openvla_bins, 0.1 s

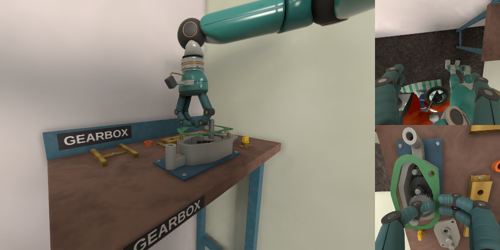R 18 6 412, 3 99 15, -69 -9 72, 5, tips 0 -13 129, 12 9 130, -12 9 131. L -425 -185 -86, 0 99 17, 82 -9 56, 126, tips 0 75 145, 12 -74 147, -12 -74 147. Base. Head -34 10. Camera 148, 0 -99 -17

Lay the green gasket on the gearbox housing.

128 129 128 128 127 128 0 128 128 128 128 128 128 128 128 128 128 128 128 128 128 128 255 128 128 128 128 128 128 128 128 128 128 128 128 128 128
